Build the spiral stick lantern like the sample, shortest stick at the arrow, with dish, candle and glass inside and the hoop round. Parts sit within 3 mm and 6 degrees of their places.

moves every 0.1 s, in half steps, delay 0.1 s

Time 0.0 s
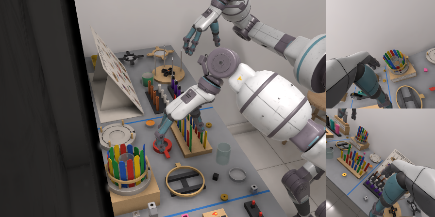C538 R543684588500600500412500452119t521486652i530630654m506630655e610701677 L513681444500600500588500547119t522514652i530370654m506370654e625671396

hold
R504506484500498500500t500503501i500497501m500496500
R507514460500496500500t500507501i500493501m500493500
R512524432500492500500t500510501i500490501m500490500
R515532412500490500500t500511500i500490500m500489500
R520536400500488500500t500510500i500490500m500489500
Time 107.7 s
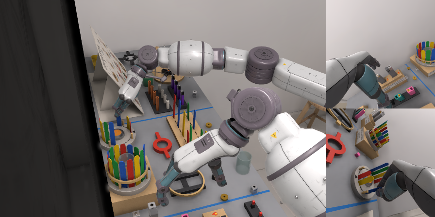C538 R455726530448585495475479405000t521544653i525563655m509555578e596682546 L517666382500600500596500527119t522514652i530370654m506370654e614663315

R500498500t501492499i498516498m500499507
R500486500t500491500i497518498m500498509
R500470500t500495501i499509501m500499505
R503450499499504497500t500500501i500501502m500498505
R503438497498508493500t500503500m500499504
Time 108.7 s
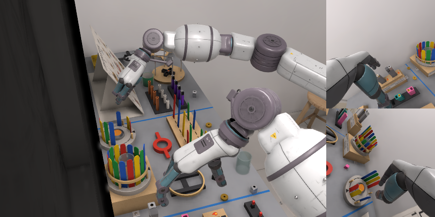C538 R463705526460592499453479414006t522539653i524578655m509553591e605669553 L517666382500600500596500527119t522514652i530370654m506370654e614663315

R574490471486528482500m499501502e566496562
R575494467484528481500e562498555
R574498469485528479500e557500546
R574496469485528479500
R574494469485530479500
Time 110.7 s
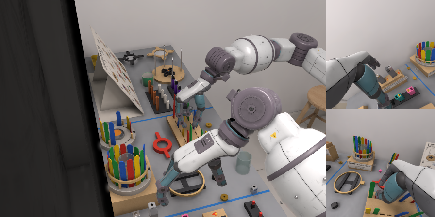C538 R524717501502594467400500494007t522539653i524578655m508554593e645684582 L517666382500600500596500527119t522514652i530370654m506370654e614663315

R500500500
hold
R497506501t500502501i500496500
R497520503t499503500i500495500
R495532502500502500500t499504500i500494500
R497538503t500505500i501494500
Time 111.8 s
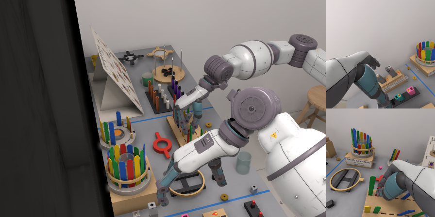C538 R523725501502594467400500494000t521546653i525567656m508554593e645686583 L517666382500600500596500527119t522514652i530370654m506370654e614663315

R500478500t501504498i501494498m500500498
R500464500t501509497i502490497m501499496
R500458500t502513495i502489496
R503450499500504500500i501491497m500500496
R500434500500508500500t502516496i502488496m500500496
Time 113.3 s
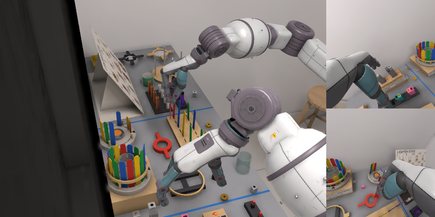C538 R503692510484594471411499545000t521548653i526564655m509555580e631664573 L517666382500600500596500527119t522514652i530370654m506370654e614663315

R431498527501540503500
R432498525503540503500e452464458
R431500527504540501500
R432498525504540501500
R430498524501540503500
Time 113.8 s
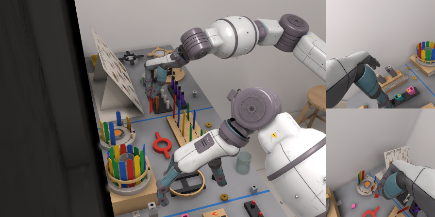C538 R486691517475594479432498573000t521548653i526564655m509556578e619654561 L517666382500600500596500527119t522514652i530370654m506370654e614663315

R430498524501540503500
R431500527502540501500
R432498525504540501500
R430498524504540501500
R430498524502540501500
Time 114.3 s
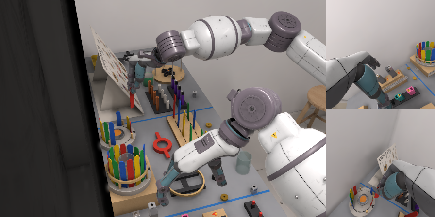C538 R468690524468594489460497592000t521548653i526564655m509556578e604647543 L517666382500600500596500527119t522514652i530370654m506370654e614663315

R430508526502540501500
R430526526504540501500t503514496
R440554522504534501500
R457582516502524501500
R477590510502514501500
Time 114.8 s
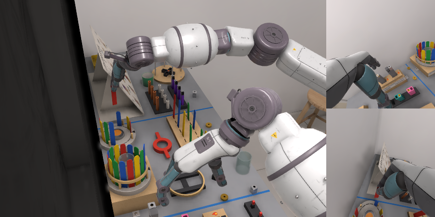C538 R452696530466594500491497600000t522548654i526564655m509556578e587652520 L517666382500600500596500527119t522514652i530370654m506370654e614663315

R491580505
R499562502
R502550501
R500536500
hold
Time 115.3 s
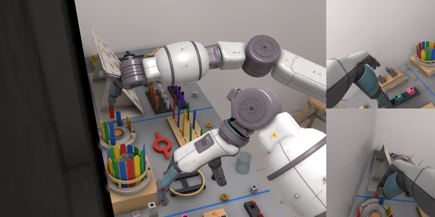C538 R450713531466594502495496600000t522548654i526564655m509556578e585658520 L517666382500600500596500527119t522514652i530370654m506370654e614663315

hold
hold
hold
hold
R505508493
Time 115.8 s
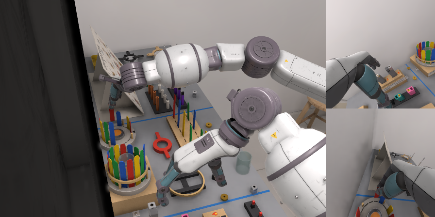C538 R450714531465594502495496600000t522548654i526564655m509556578e584658520 L517666382500600500596500527119t522514652i530370654m506370654e614663315

R510516487
R509520488
R503518497
R499520502
R499520504
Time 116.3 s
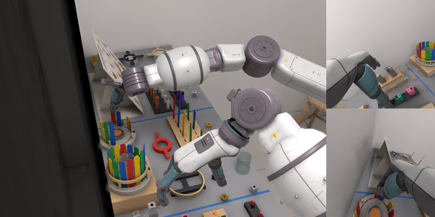C538 R451718529465594502495496600000t522548654i526564655m509556578e585659522 L517666382500600500596500527119t522514652i530370654m506370654e614663315

R498520506
R500518506
R500512504t504514495
hold
hold
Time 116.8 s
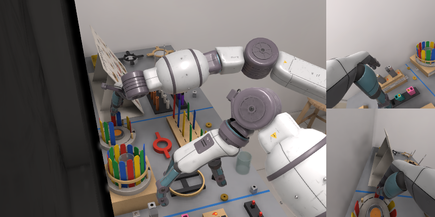C538 R451723530466594502495496600000t522548653i526564655m509556578e585661522 L517666382500600500596500527119t522514652i530370654m506370654e614663315

R500504500t503511497i501491497
R498508499t501504499i500497499
R497510501t500499500i500501500
R500508500
R500504500t500499500
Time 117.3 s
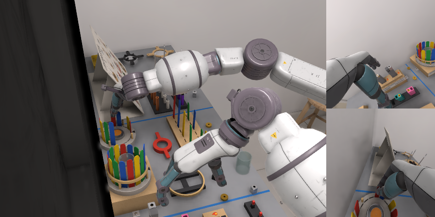C538 R451724530466594502495496600000t522547654i526566655m509556578e584661522 L517666382500600500596500527119t522514652i530370654m506370654e614663315

Rt500499500i500501500
R500498500t501497500i500503501
R500494500t501493500i499508500m500499504
R500476500t500491499i498510499m500498508
R503458499500498500500t499493500m500498509
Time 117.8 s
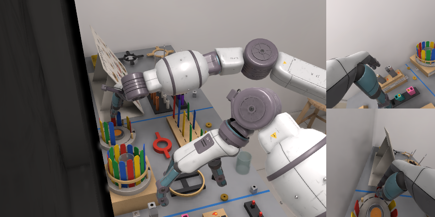C538 R451723530466594502495496600003t522540653i525572655m509555582e584661522 L517666382500600500596500527119t522514652i530370654m506370654e614663315

R517452496503492499500t499497500m500499509
R533458492505486498500t499501500m500500506e532474545
R555468487507476494500t500502500m500500503
R569478482509466493500m500501502
R578482477510462491500
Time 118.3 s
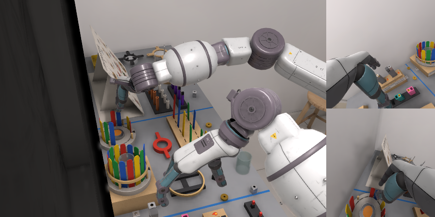C538 R461713527468595502479491597007t521539653i524578655m509554591e594654534 L517666382500600500596500527119t522514652i530370654m506370654e614663315

R580484476510462491500
R580484476510462491500m500500501
R580486478511462489500
R578486477511462489500
R578486477511462489500
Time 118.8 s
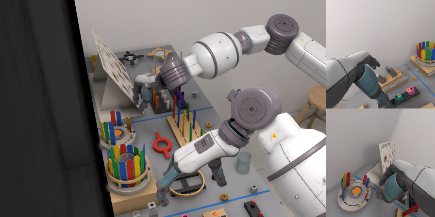C538 R481709521475597502448484584007t521539653i524578655m509554593e611651553 L517666382500600500596500527119t522514652i530370654m506370654e614663315

R580486478511462489500
R580484478510462491500
R580486476510462491500
R580486476511462489500
R580486478511462489500e552540548
